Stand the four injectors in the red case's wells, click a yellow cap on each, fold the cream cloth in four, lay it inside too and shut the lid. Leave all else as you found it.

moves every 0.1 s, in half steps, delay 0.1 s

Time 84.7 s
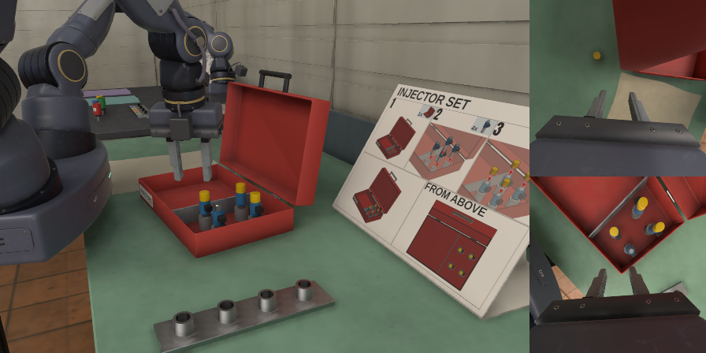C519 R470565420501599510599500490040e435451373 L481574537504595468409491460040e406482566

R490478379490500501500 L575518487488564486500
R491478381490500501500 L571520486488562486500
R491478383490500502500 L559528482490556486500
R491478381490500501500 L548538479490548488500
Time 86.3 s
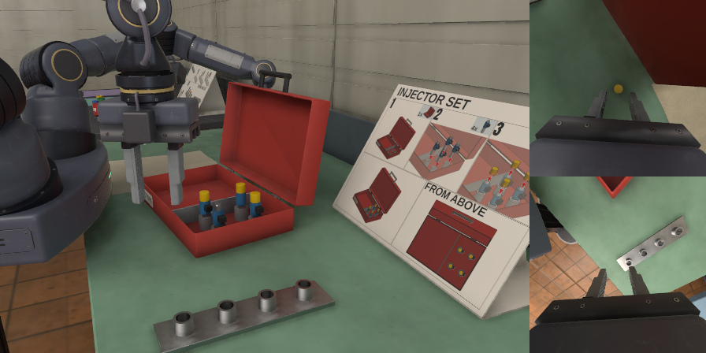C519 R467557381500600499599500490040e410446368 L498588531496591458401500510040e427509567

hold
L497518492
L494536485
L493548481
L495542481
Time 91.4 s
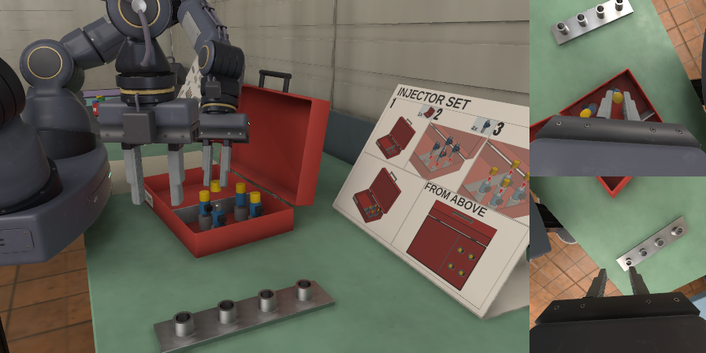C519 R467557381500600499599500490040e410446367 L479576434495591458401500511019e454487523

hold
hold
hold
hold
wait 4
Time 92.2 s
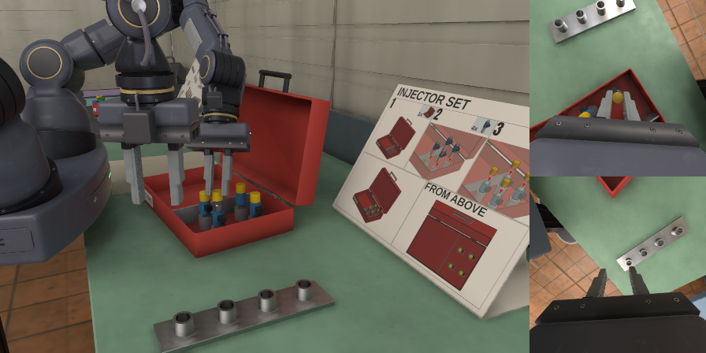C519 R467557381500600499599500490040e410446367 L479576434496591458401500511019e455488523

L500508502
L500516502
L498520502
L498518502
L498516502
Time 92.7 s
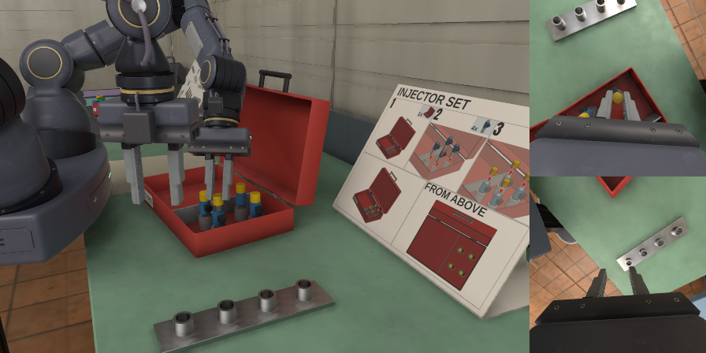C519 R467557381500600499599500490040e410446367 L479580434496591458401500511019e456489522

L498516500
L498516498
L496518499
L496520501
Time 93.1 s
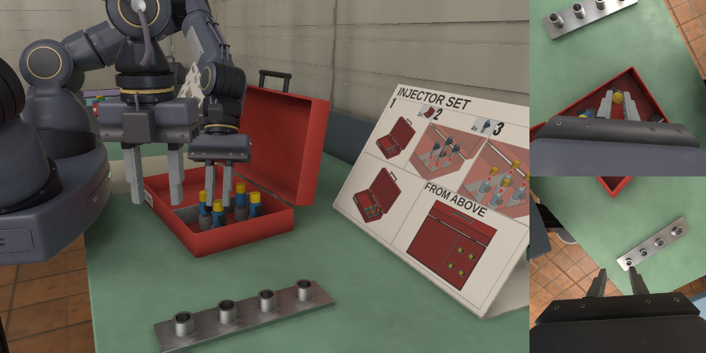C519 R467557381500600499599500490040e411446367 L480582434496591458401501511019e457491522

hold
hold
L497508504
R498498500 L498500502504500501518
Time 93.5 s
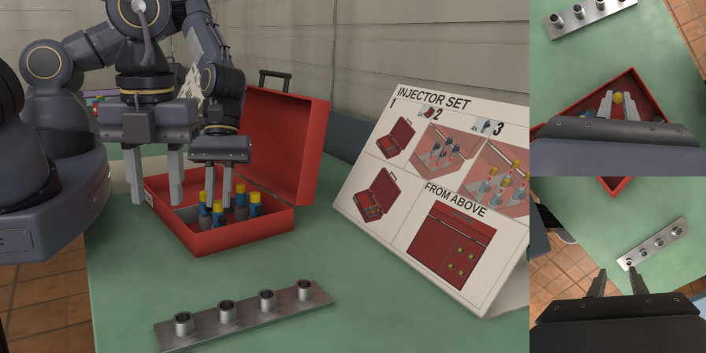C519 R467557381500600499599500490040e411446367 L480582434496590458401500511019e456491522

L498498502
hold
hold
hold
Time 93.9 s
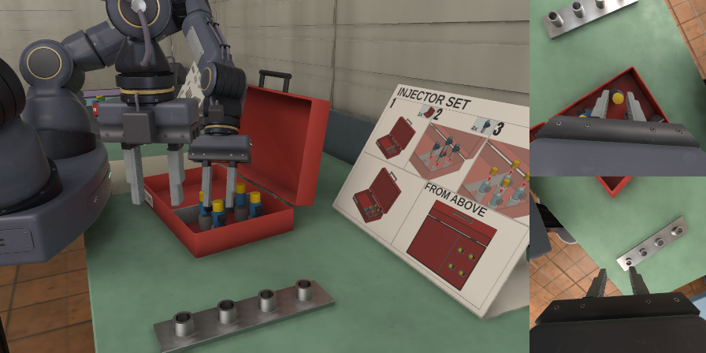C519 R467557381500600499599500489040e410446367 L479582434496591459401500511037e456490521

hold
L498494502
L499474508
L500450516
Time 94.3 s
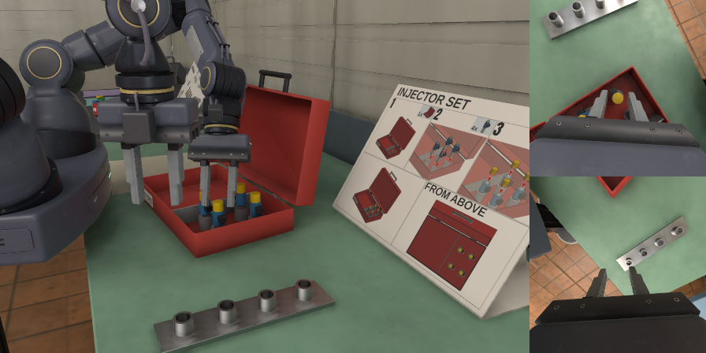C519 R467557381500600499599500490040e410446367 L480579435496591459401500511037e456489522

L501436522
L499440522e476480529
L500460514
hold
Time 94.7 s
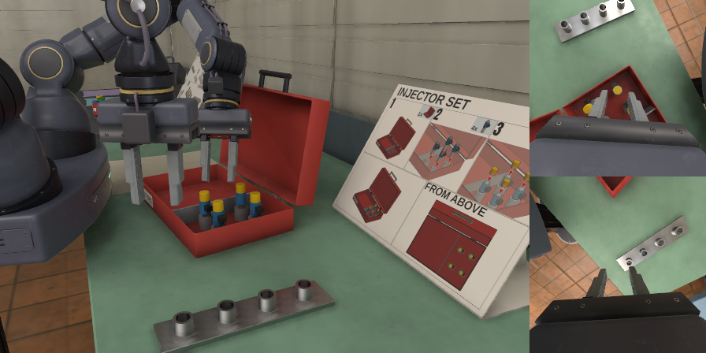C519 R467557381500600499599500489040e410447368 L480569438496591459401500511037e451485527

hold
hold
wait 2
B498503502
B493511508
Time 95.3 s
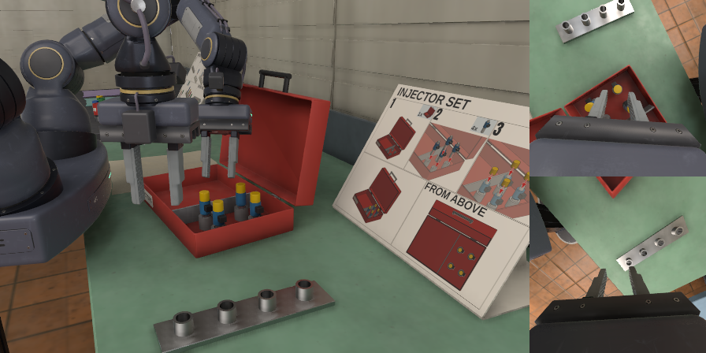C519 R467557381500600499599500490040e410446368 L480569438496591459401500511037e451484527

B486523517
B479535526
B472545534
B467551539
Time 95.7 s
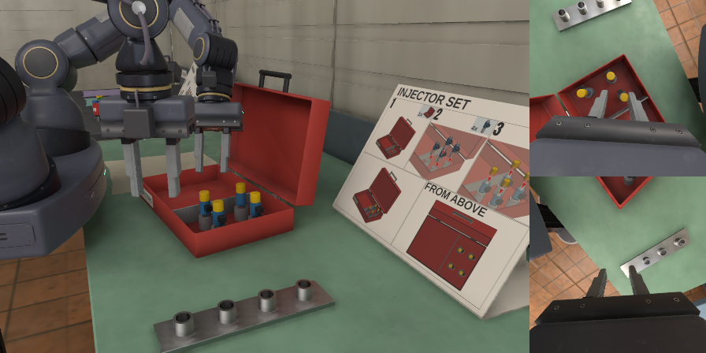C519 R461557398499600499600500496040e405446381 L470569456498591459400500504037e435484544

B466553540
B465555542
B466553540
B471546535
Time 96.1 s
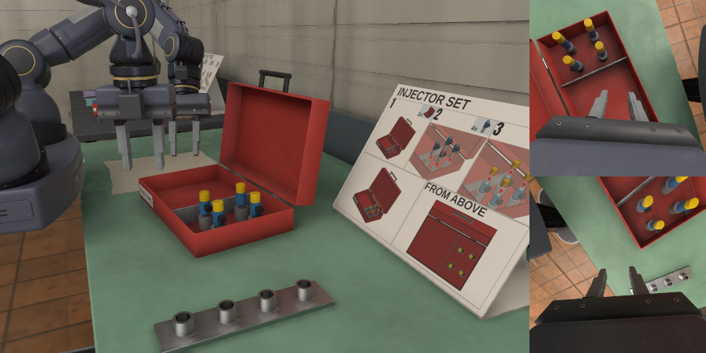C519 R447557427500600499600500508040e394446403 L450569486503591459400500492037e405484568

B475539529
B482528522
B490516512
hold
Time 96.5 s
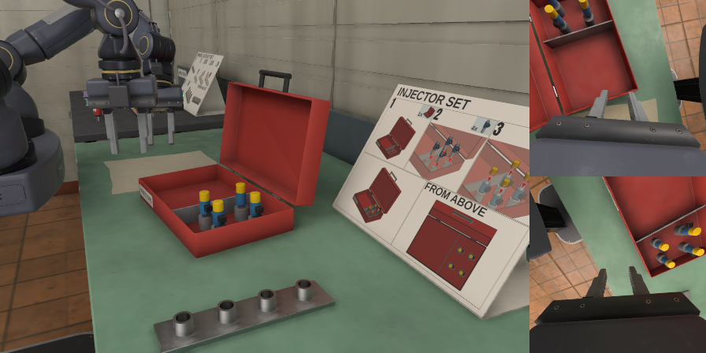C519 R438557442500600499599500514040e387447415 L437569501506591459401500486037e387485580

hold
hold
hold
hold
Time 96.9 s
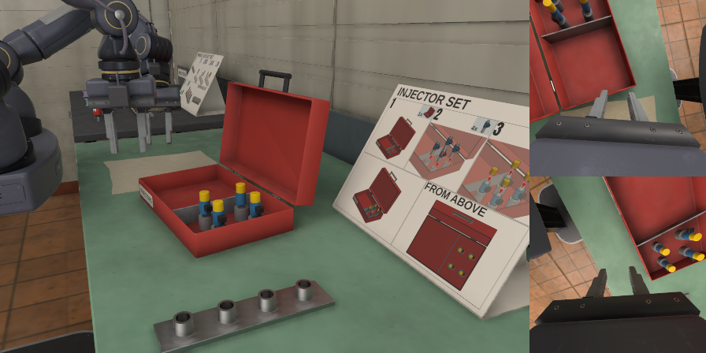C519 R439557442500600499599500514040e387447416 L437569501506591459401500486037e387485580

hold
hold
R483508534500514500505 L507504523503480505509
R468516568500528500500 L515508547505458509500
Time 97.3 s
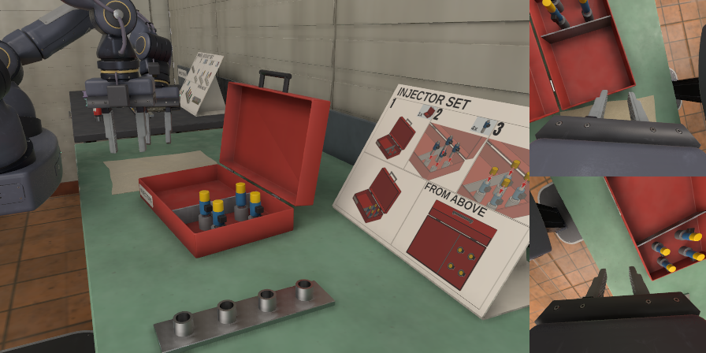C519 R438558444500600499599500511040e387447416 L438569502507591460402499482037e387484580

R454522594500538500500 L521512562506446513500
R451524602500542500500 L523512564508444513500
R450526604500544500500 L523512564508444513500
R450526606502546498500 L521512564508442513500
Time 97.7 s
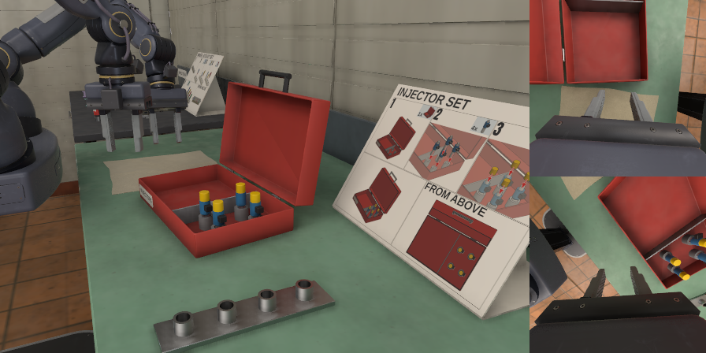C519 R429563464500600498599500484045e398448420 L442572515512594468416493446046e384479579

R450526608502546498500 L521512566508442513500
R450526604502544500500 L521512564508444513500
R450526604500544500500 L521512564508444513500
R452526604502546500500 L521512564508444513500e508498489
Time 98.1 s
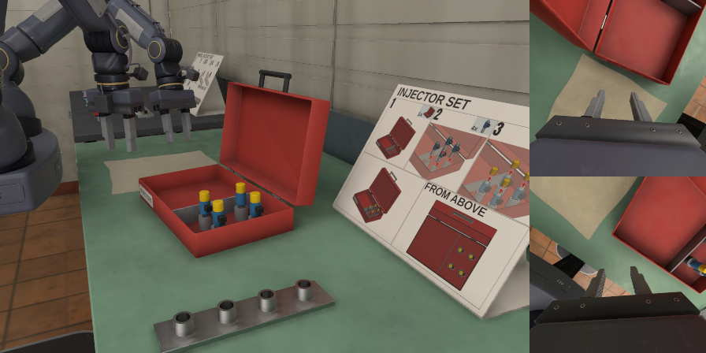C519 R420568483500600499591500458045e410451435 L447574527514596477441489420046e383476576

R450526606502546500500 L519512563508442513500e510500489
R450526606502546500500 L519512565508442513500e512504486
R452526604502544500500 L519512563508444513500e515504484
R450526606502546500500 L519512563510442514500e518510485
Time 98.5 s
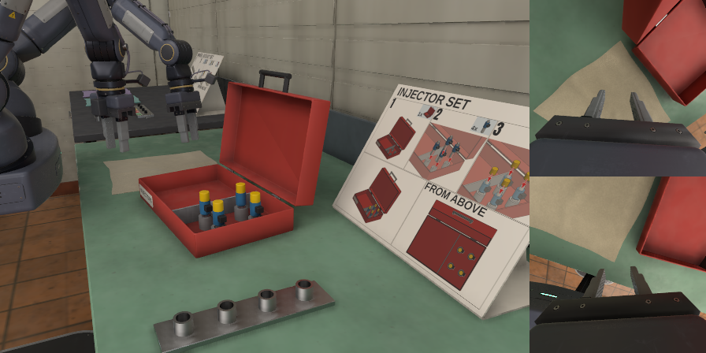C519 R409574507500600499571500429045e414454459 L452578542510599489484491402046e385476573

R453524602500544500500 L517510561508444513500e520512487
R453526602500544498500 L517512561508444513500e522516487
R455524597502540498500 L517510561508446513500e524520487
R462520581502534500500 L514510553508452511500e524522489
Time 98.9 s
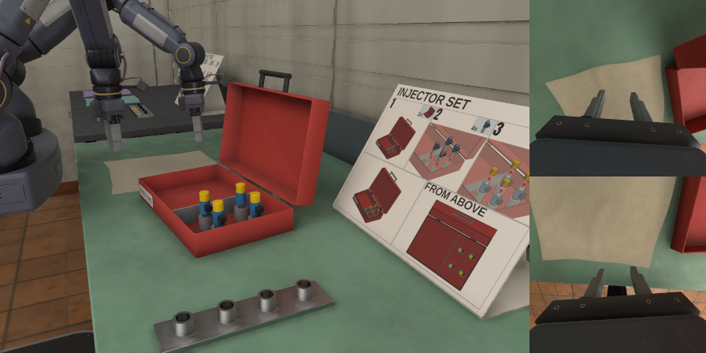C519 R400579528500600499546499411045e408460480 L456580554503600497524497403046e390479571

R477512549502522500500 L509506534505468507500
hold
hold
hold
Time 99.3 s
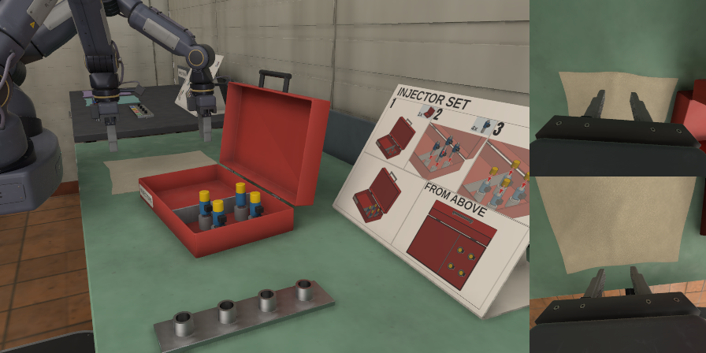C519 R397581535500600500537500407045e406462486 L457581559500600500538500407046e391480570

R498498498
hold
L499498496
R498498498
hold
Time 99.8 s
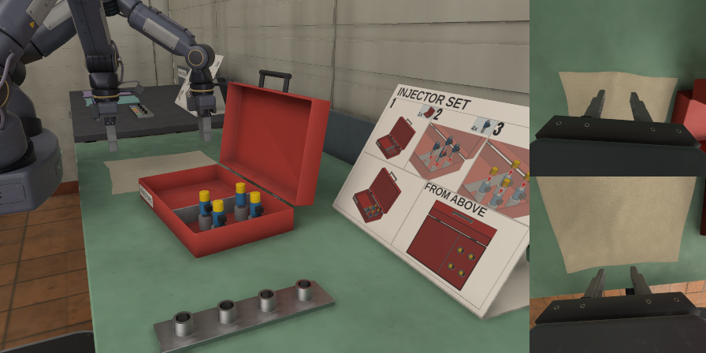C519 R397581535500600500538500407045e406462485 L457581558500600500537500407046e391480570

R498498498
hold
R498502498 L500502500
R500522498 L500520500
R500544500 L500542502
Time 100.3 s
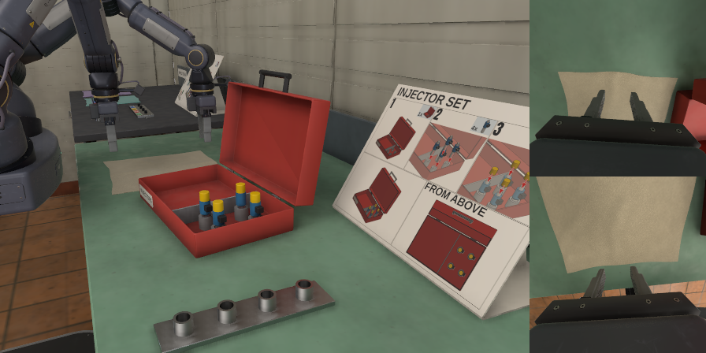C519 R397584534500600500538500407045e406463486 L457584558500600500537500407046e392481570

R502558502 L499560504502498502500
R502564502 L499564506
R500558500 L500558502
R500546498 L500546500
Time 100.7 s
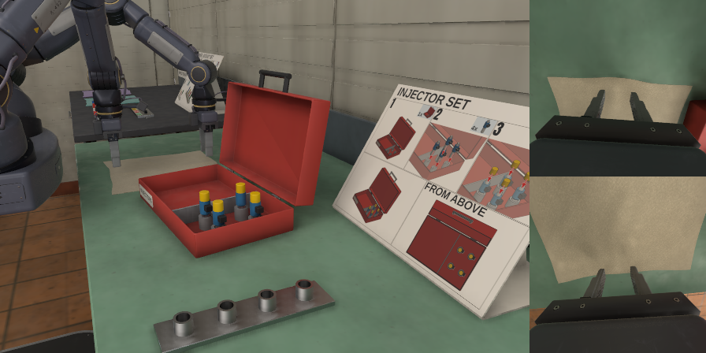C519 R398595535500600500538500407045e406470495 L457595560499600500538501408046e396488570

R498530498 L498530498
R498520498 L498518498
R498510498 L498508498
hold
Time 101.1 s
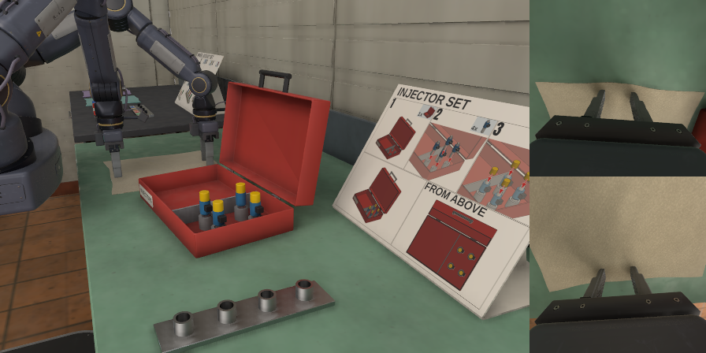C519 R398599535500600500538500407045e406472498 L457599560500600500538501408046e398491570

hold
L498504498500500500500
R500504498500500500490 L498506498500500500490
R500504498500500500490 L496506497500500500490
R502504498500500500490 L494506497500500500490
R502504498500500500490
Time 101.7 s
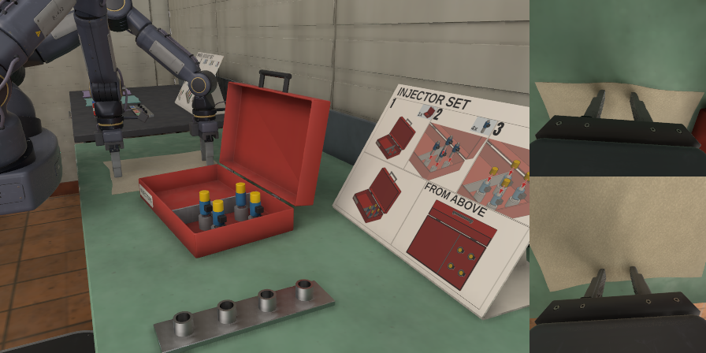C519 R398599535500600500538500407036e406472498 L457599559500600500538500408039e398491570

R500504498500500500490 L496506497500500502490
R500504498500500500490 L496506497500500502490
R500504498500500500490 L496506497500500502490
hold
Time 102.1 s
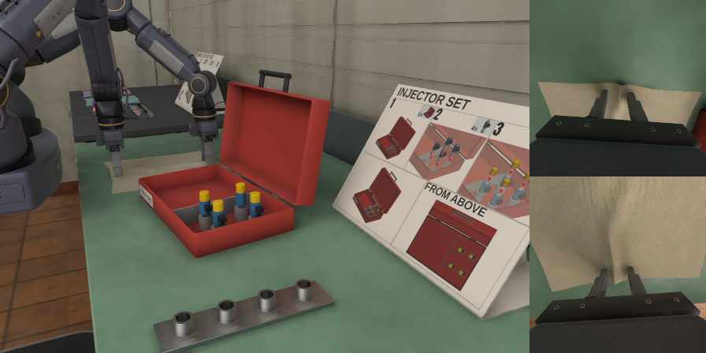C519 R398599535500600500538500407026e406472497 L457599559500600500538500408027e398491570

R498504498500500500490 L496506497500500502490
R498502498500500500490 L496504497500500500490
R498500498500500500490 L496502497500500500490
R498498498500500500491 L496500497
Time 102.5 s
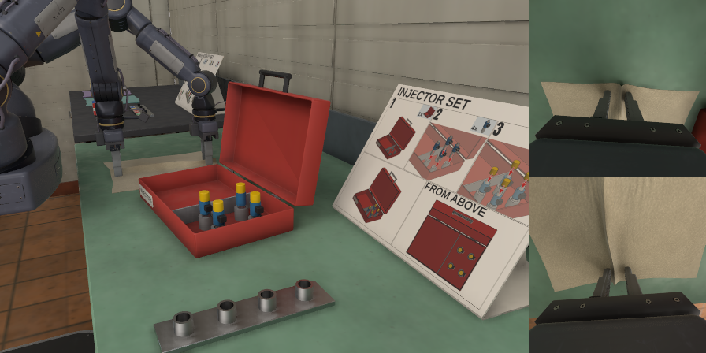C519 R398599535500600500538500407016e406472497 L457599559500600500538500408018e397491570

R498498498500500500492 L496498497500500502491
R498498498500500500492 L496498497500500502492
R498498498500500500492 L496498497500500500492
L498498498500500500492
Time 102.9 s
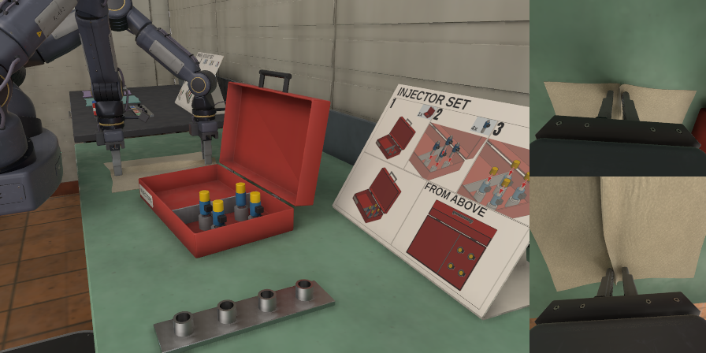C519 R398599535500600500538500407005e406472497 L457599559500600500538500408006e397490570

R498498500500500500495 L498498500500500500495
hold
hold
hold
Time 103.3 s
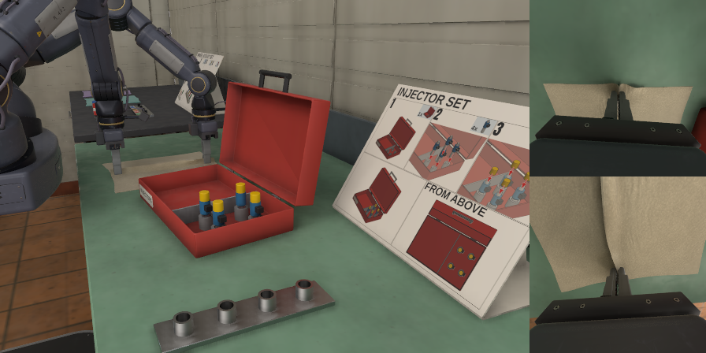C519 R398599535500600500538500407002e406472497 L457599559500600500538500408003e397490570

hold
R497470504500498500504 L493470507500498500504
R493438509500494500500 L487438518500496500500
R490410515500492500500 L482410528500494500500
R485404516500492500500e501458450 L477404533500492500500
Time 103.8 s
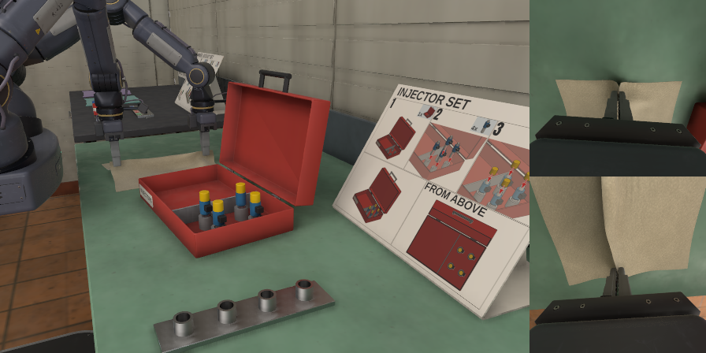C519 R397588537500600500541500409003e406467492 L455589563500600500541500409003e392483572

R483404522500492500500e499466455 L474404539500490500500
R480406527500490500500e493472465 L471406546500490500500
R475410535500488500500e487478476 L465408556500490500500
R472416538500488500500e486484488 L461414561500488500500
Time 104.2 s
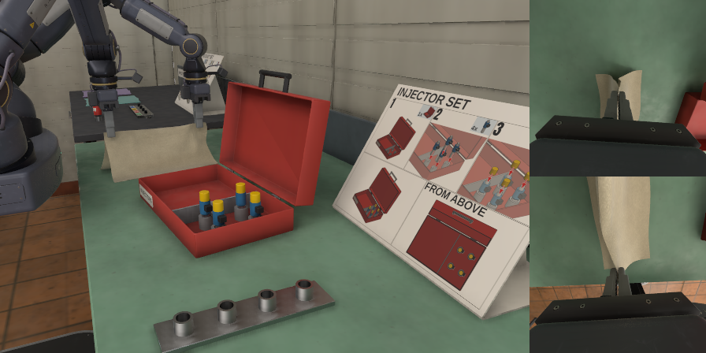C519 R393569543500600500547500412003e404460484 L449569572500600500547500412003e381472575

R472426536500488500500e486490496 L461424559500488502500
R478440529500490500500 L466440550500490502500
R493478507500494500500 L485480520500492500500
R511522479500496500500 L506522487
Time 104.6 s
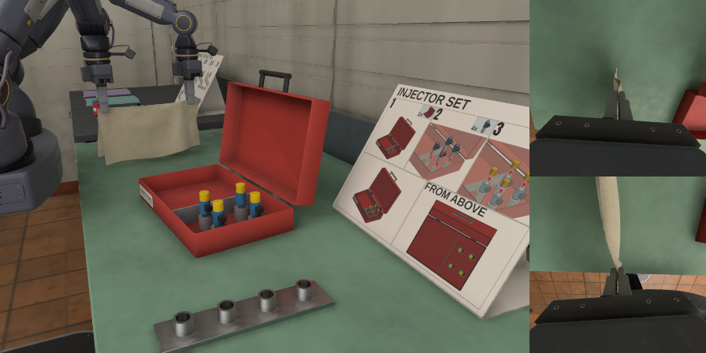C519 R389559548500600499553500415003e402458483 L443559582500600499553499415003e372467578

R529552456 L525550457
R535560444 L535558444502500500500
R535562439 L537560439
R535562439 L535562439e555542484
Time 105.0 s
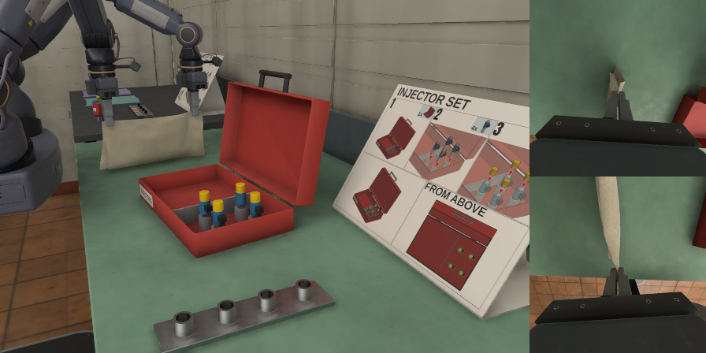C519 R395570539500600500553500415003e406459481 L449570573500600500553500415003e381472574

R535564439 L533566438
R535566441 L535566441
R535568441 L535566442
R535566442 L535564442
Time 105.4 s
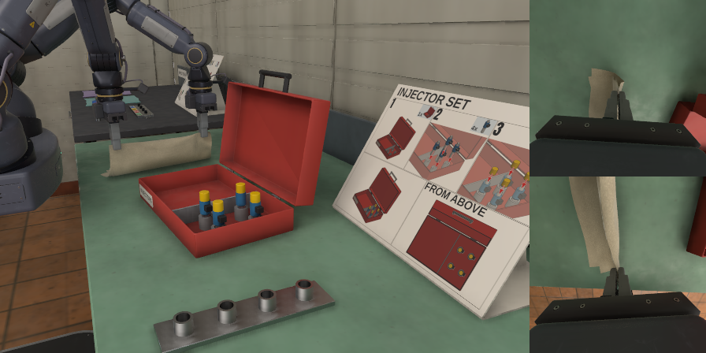C519 R403583527500600500553500415003e411462481 L457583561499600500553501415003e392481570

R533562444 L533562444
R530556446 L530558446
R527546451 L527548451
R524538459 L524536459
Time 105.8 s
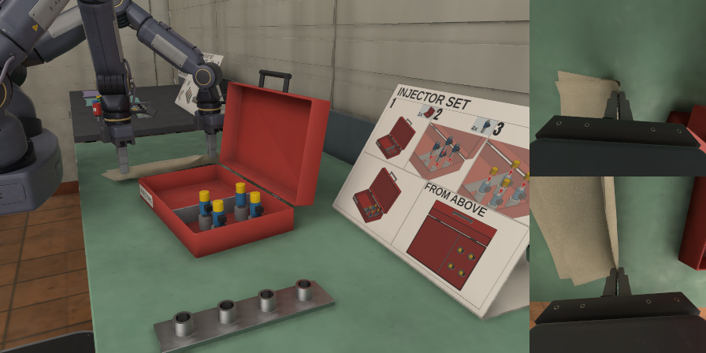C519 R410595516500600500553500415003e415466482 L463596550499600500553501415003e401491563

R514524474 L514522474
R504510488500500500528 L503510490500500500528
L498500500
R498498500 L498496500
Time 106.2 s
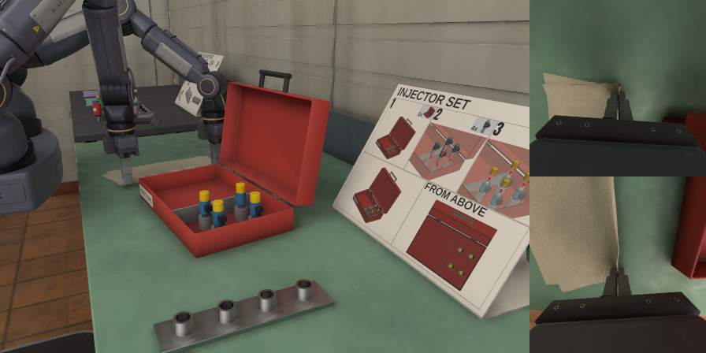C519 R412598513499600500553500415003e417467483 L465599547499600501553501415011e403494560

R500496500
R500494500 L498494500
L498494500
R498496500 L498494500
